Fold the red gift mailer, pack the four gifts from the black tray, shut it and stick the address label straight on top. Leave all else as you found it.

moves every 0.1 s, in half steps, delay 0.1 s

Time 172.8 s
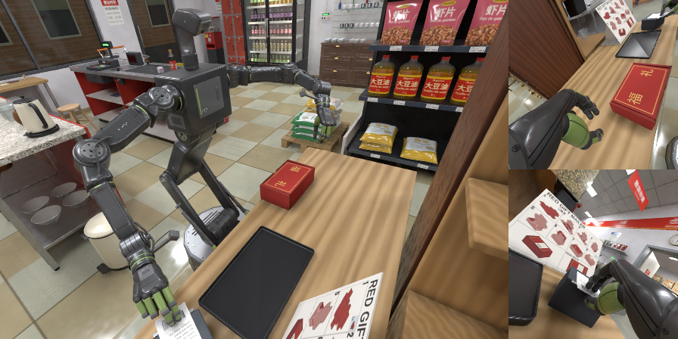C535 R440654317541571442541429442010t515533625i524557626m506559626r490540566l478539560e373590403 L564632493476597492467500594026t515473624i524432626m506432625r490460566l478461560e540582589

Rt500505500m500500499
Rt500503499i499496499m500498500
Rt500506498i499493498m500496499r500501499l501500499
Rt500507497i499492498m500494498r500500497l501500497
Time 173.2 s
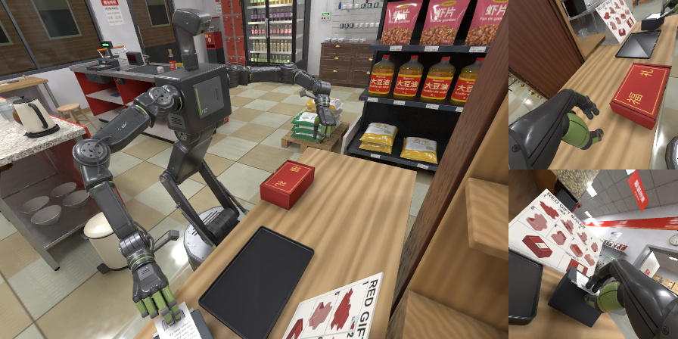C535 R440653317541571442541429442006t515536625i524557626m506558625r490540566l478539560e372590403 L564632493476597492467500594026t515474624i524432626m506432625r490460566l478461560e540582589

hold
Rr500500497
Ri498493498r500500497l500500498
Rt500504499i498493497m499495498l500500498
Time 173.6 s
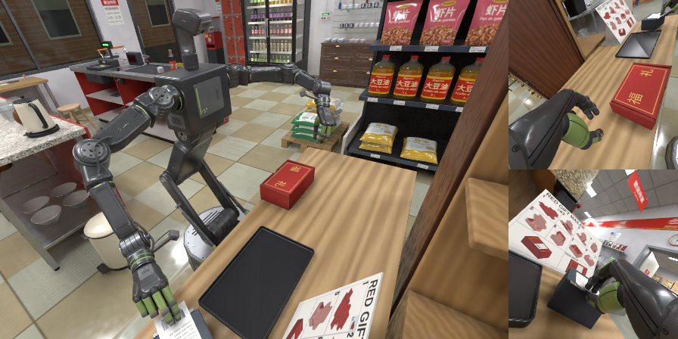C535 R440653317541571442541429442001t515539623i524555626m507556625r491540562l479539557e372590403 L564632493475597492467500594026t515473624i524432626m506432625r490460566l478461560e540582589

Rt501505498r500500497l500501498
R499500506i498493497l501501498
R492486513r499501497l501501498 L497498504
R485470524l500501498 L495498505498498500500
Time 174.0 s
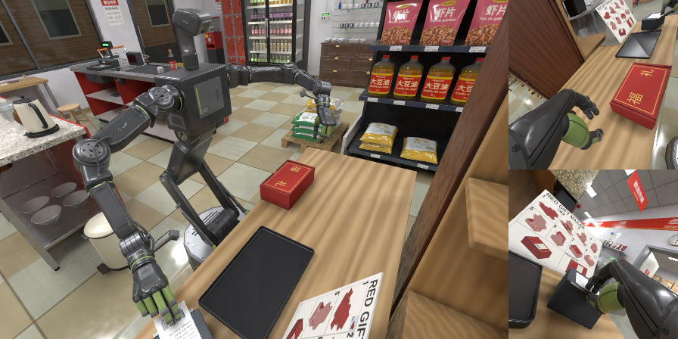C535 R440653317541571442541429442000t515540623i523554625m506555625r491540559l479540554e372589403 L564632493475597492467499594026t515473624i524432626m506432625r490460566l478461560e540582589

R480456529t501504499m500496498
R482450526r500501499l500501498
R489450521t500504499
R492452515r500501499l500501499
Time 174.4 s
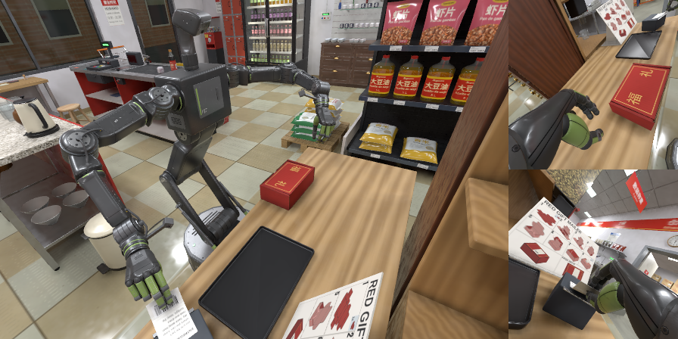C535 R436644323540571442541430442000t515540623i523552624m506553624r490541557l478541552e365582405 L564632494476597491466500594026t515474624i524432626m506432625r490460566l478461560e540582590

R492452513t500505499r500501499
R492448513i500497499
R492436515r500502499
R495428522i500496499m500497498
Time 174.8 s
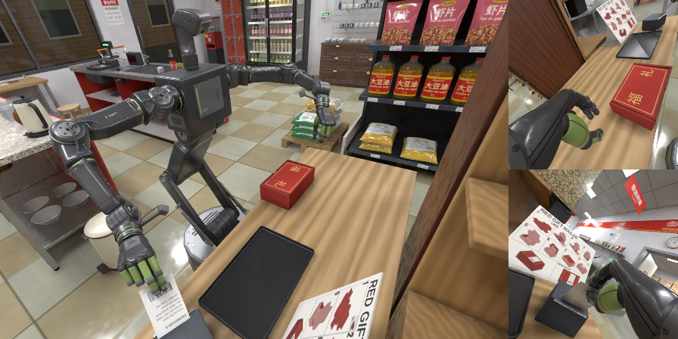C535 R435633325540571443541430442000t515540623i523552625m506553624r490542556l478542551e359576409 L564632493476597491466500594026t515474624i524432626m506432625r490460566l478461560e540582590

R515440549m500496498
R540460576498498500500
R552478590t500506498
R556490593
